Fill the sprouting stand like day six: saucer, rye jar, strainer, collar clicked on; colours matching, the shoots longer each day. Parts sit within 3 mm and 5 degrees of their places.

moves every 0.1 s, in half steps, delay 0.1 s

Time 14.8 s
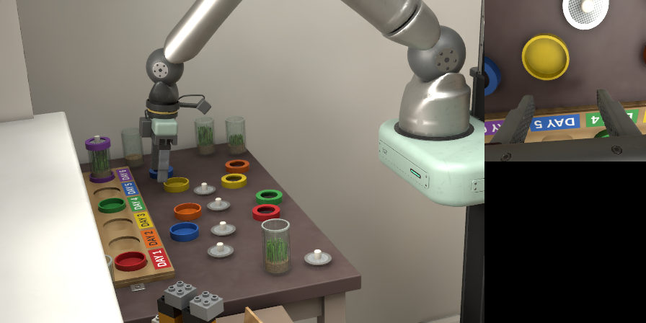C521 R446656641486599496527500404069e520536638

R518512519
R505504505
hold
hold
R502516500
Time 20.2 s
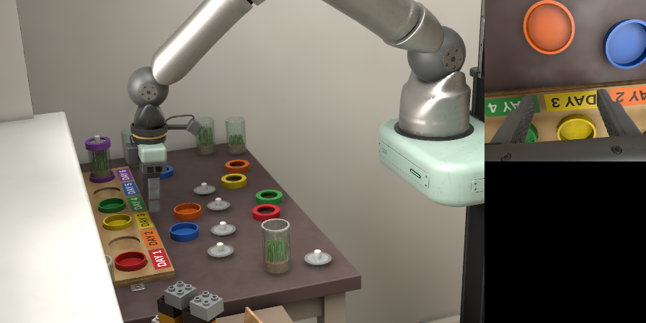C521 R446656604494600498527500404069e520542617

R559512526503500491500e517478505
R538516518e507492505
R518512509502500498500e500498502
hold
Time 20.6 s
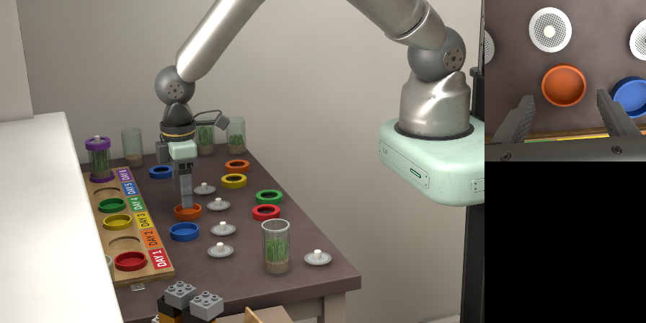C521 R459658610499600499527500404069e525537618

hold
hold
R500516500
R502530500
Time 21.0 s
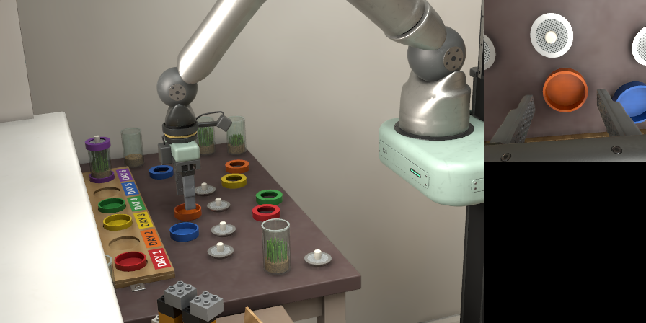C521 R460659610500600500527500404069e524537618

R502528500
R500518500
hold
R500504498
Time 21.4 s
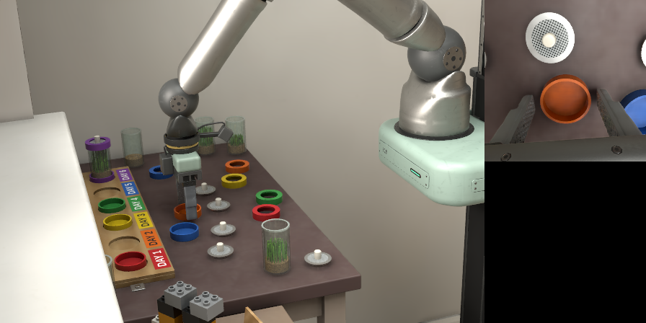C521 R460665610500600500527500404069e522540618

R500500498500500500484
hold
hold
R500500500500500500497
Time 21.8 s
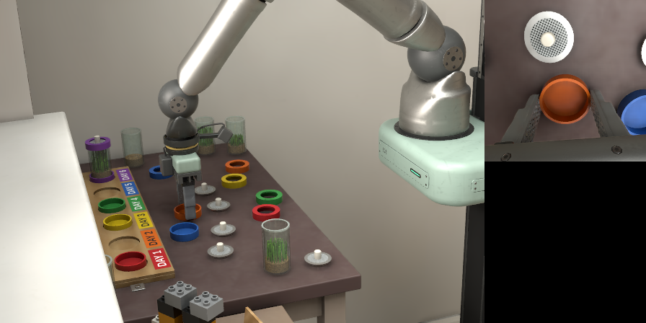C521 R460665610500600500527500404054e522540618

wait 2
R500478498
R494460491
R479460471
R463472452
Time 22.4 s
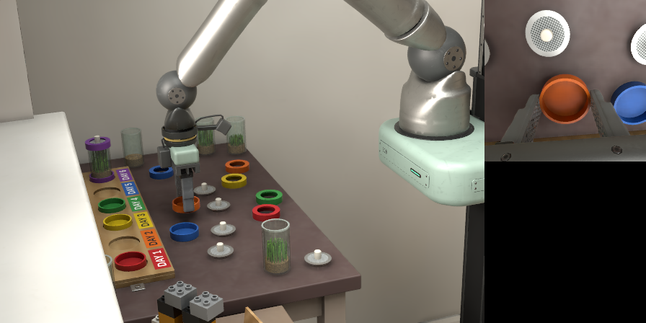C521 R459659608500600500527500404054e524538618

R450482438
R445490429
R440498423
R439500421
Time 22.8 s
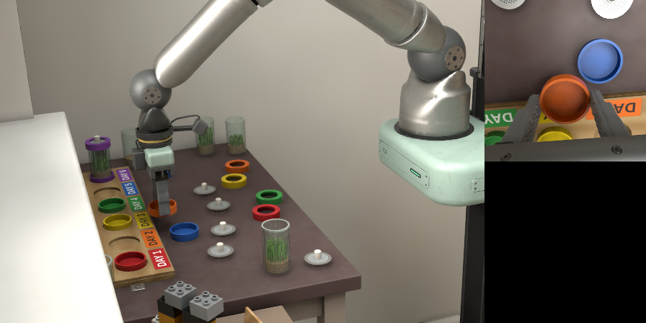C521 R448655594500600500527500404054e521544612

R444504425
R447510432
R460516448
R476520466
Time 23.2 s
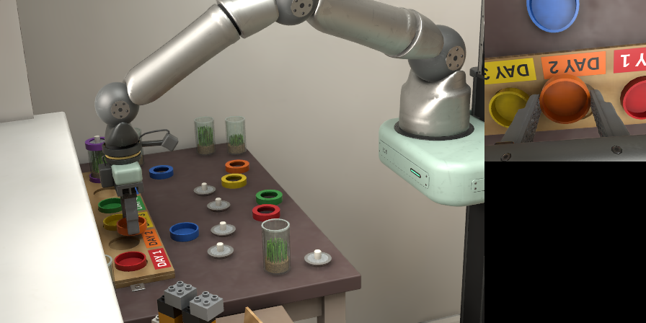C521 R436657578500600500527500404054e514560605

R487512484
R495504495
R500500500
hold
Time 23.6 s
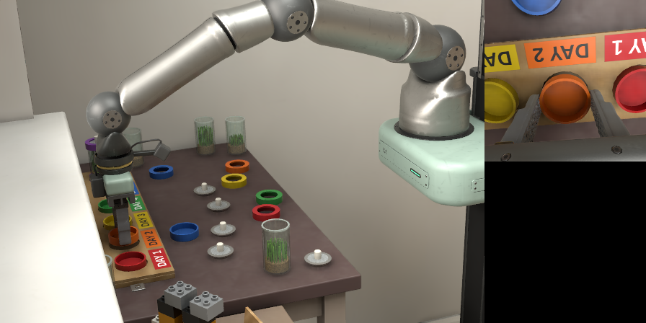C521 R433659575500600500527500404054e512567604

hold
R498502500
R498508500
R500512500
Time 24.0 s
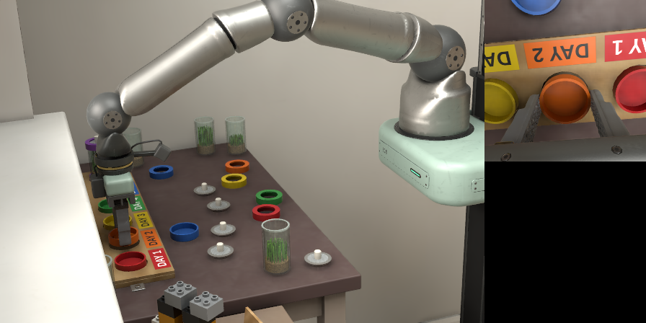C521 R433660575500600500527500404054e512567604

R500512500
R500510500
R500506500500500500511
hold
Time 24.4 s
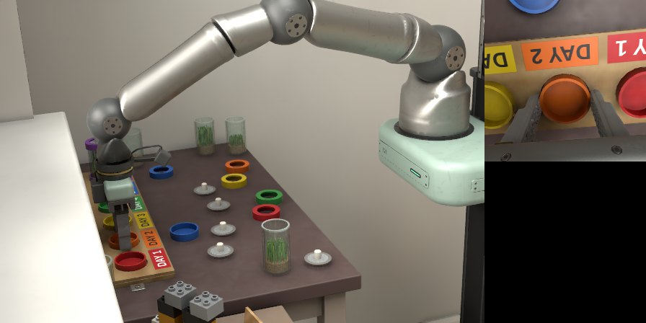C521 R433662575500600500527500404054e512568604

hold
hold
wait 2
R511484504500498500500
R524468512500496500504
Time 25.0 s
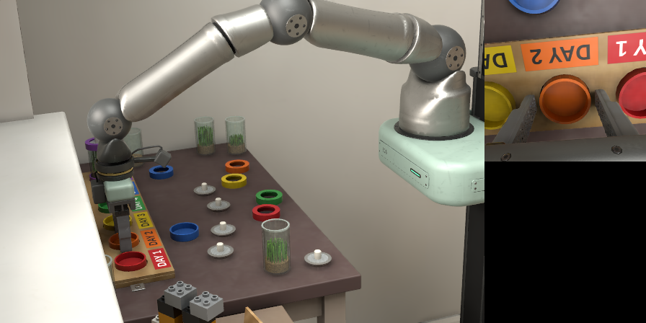C521 R434662575500600500527500404065e512568604

R551468523500492500500
R575482533500490500500
R588490539500488500500
R587498541502488498500
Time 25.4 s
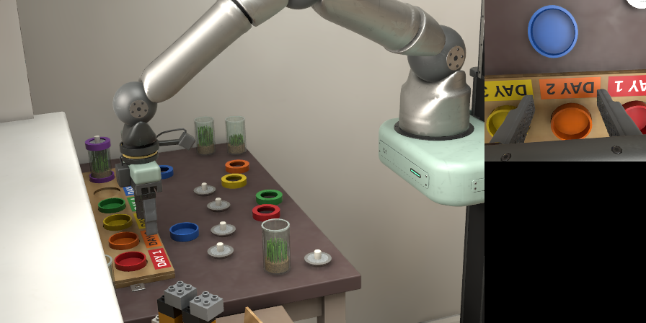C521 R447656581499600500534500406069e518553605

R569510532502492498500
R546516520500494500500
R522512508
R507504503
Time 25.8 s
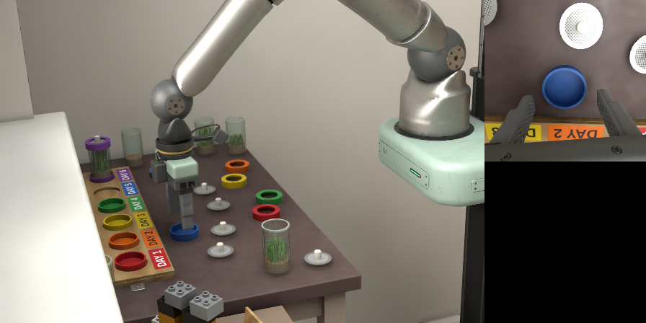C521 R460659587499600500539500408069e525541608

hold
hold
R500516500
R500530500
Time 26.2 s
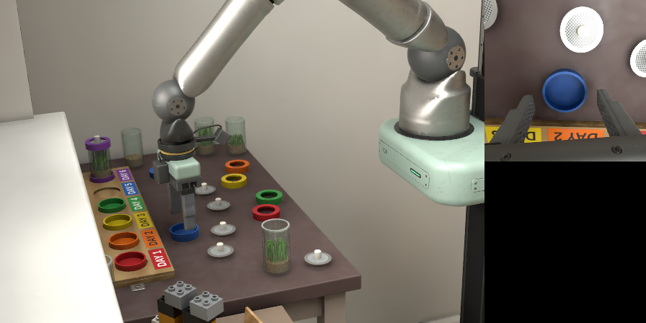C521 R460659587500600500539500408069e525541609

R500528500
R500518500
R500508500
hold
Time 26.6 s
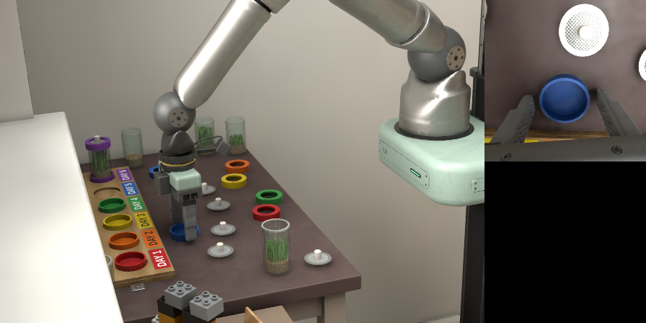C521 R460664587500600500539500408069e523544608

R500500502500500500483
hold
hold
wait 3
R496480503500496500500
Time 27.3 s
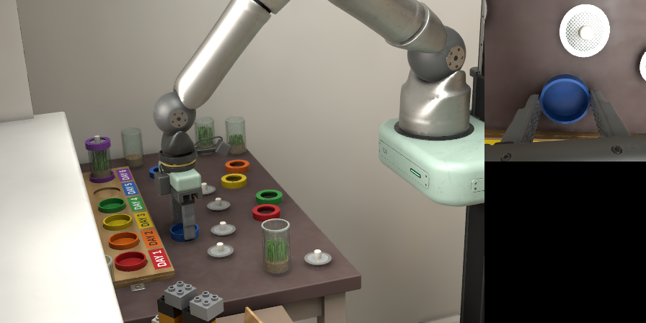C521 R460664587500600500539500408054e523544608

R490460510500492500500
R473458529500484500500e500488520
R454468551500476498500
R442476563500472500500
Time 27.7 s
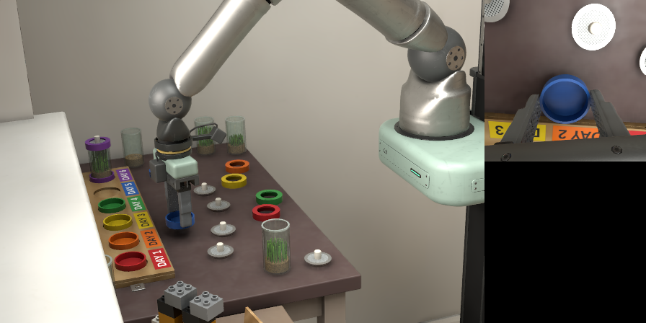C521 R457658590500600500546500411054e524541611

R436482572500470500500
R434490573500468500500
R434494575500468500500
R434492575500470500500
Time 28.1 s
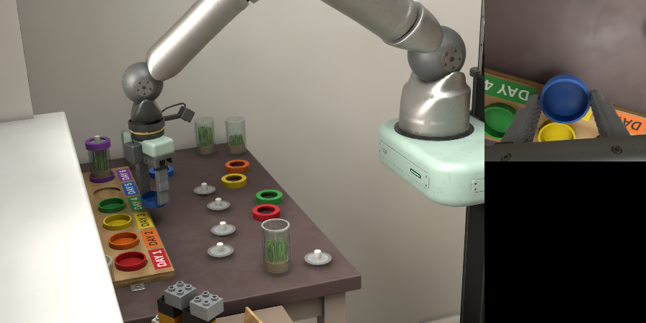C521 R443654606500600500565500424054e517545621

R432492573500470500500
R434496573500470500500
R436502572500470502500
R437512570500470502500
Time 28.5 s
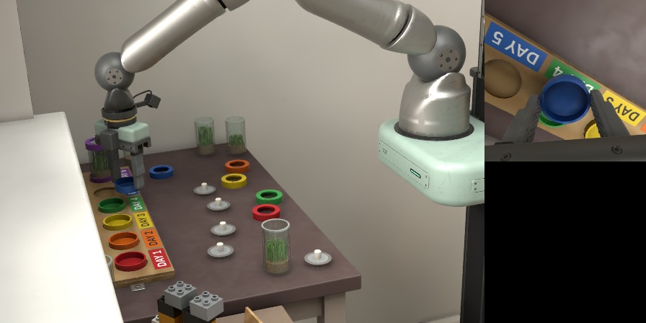C521 R429652622501600500581499442054e508553632

R444522563500472500500
R461530544500478500500
R480532522500484502500
R491520508
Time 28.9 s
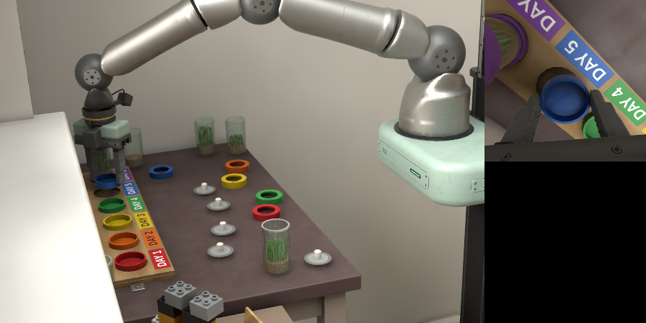C521 R417657636501600500591499460054e501567641

hold
R500502500500500500500
hold
hold
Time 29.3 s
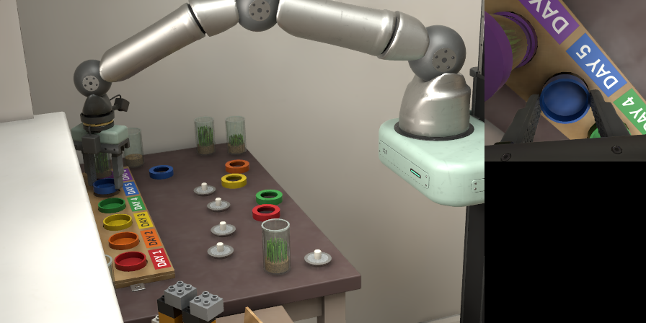C521 R416659637500600500593500463054e500569641

R500500498
R500504498
R500510500
R500514500
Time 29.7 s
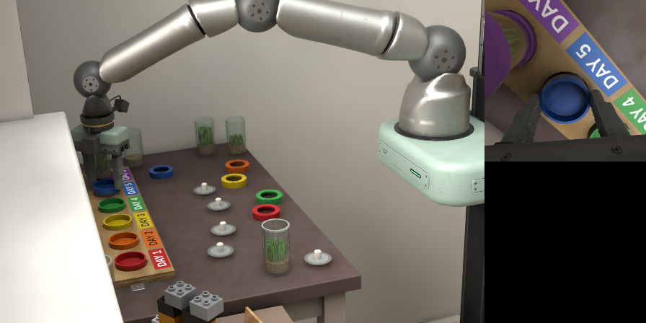C521 R416660636500600500593500463054e500570641

R500510500
R500506500500500500511
hold
hold
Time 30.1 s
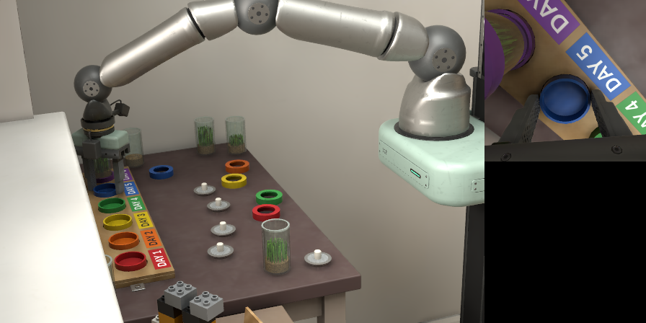C521 R416662636500600500593500463065e500571641

hold
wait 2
R502478500498506500500
R502454500498514500496
R502438502498526502500
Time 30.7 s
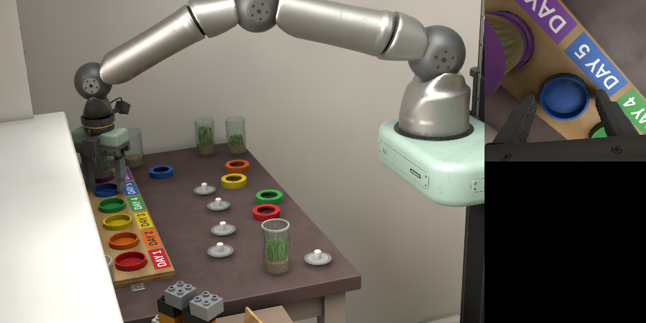C521 R416659636500600499592500460065e500569642

R504436501496534503500
R509430503494536503500
R513430506496536503500
R520434511496538503500
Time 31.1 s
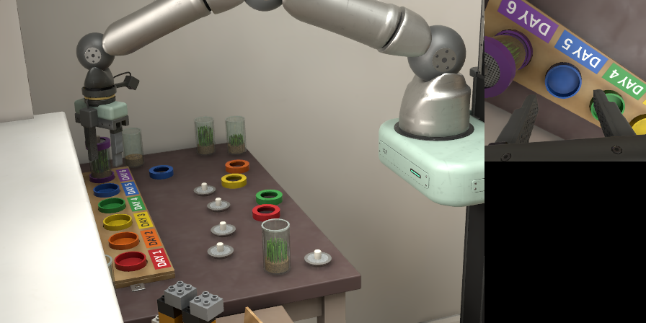C521 R417644637497600497578500438061e504559642

R527438514496538503500
R536448520496536503500
R545458524496536503500
R554474529497538505500
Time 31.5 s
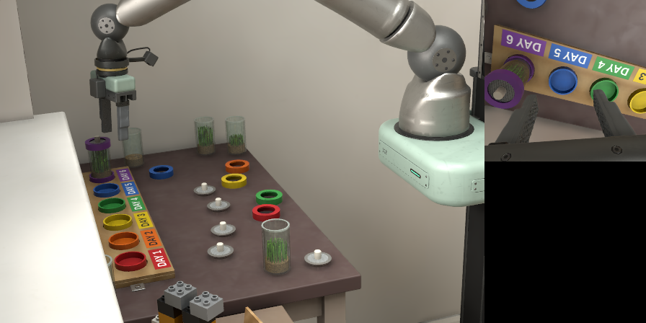C521 R424631641493600496557500418061e512545642

R559488532499538504500e550440495
R559498534499536504500e546450494
R559506534499536504500
R558510540499536504500
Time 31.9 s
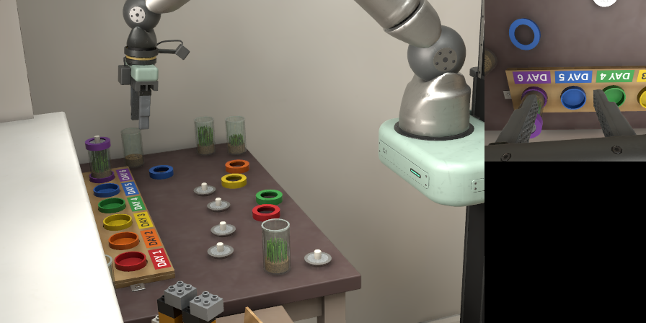C521 R437629648488599496531500405061e523532642

R554510543499536504500
R549510548499538504500
R546510553499536504500
R542510555501536504500
